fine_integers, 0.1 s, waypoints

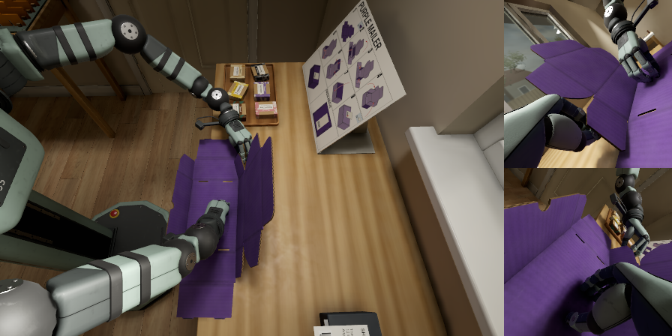R 514 -53 795, 1 0 -100, 24 97 0, 35, tips 12 13 105, 18 59 105, 3 63 105, -10 61 102. L 602 122 822, 19 -56 -80, -47 67 -58, 0, tips 12 -36 104, 18 -43 106, 3 -41 105, -10 -42 102. Base. Camera 599 -265 1476, 3 48 -88, 100 -7 0
51435,-5323,79510,3815,31126,8,3527,1191,1344,10466,1788,5940,10540,301,6322,10541,-1006,6113,10215,60154,12219,82152,-8115,28447,-9746,0,1226,-3566,10382,1803,-4309,10562,304,-4147,10523,-1026,-4169,10215,0,0,0

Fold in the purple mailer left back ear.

50965,-5867,77849,3857,31257,-379,3793,1191,1344,10566,1785,6839,10641,403,6019,10642,-1009,6103,10217,55527,10596,83871,-7747,28098,-9263,53,1324,-4165,10183,1703,-3807,10361,342,-4047,10425,-1030,-4186,10223,5,14,8
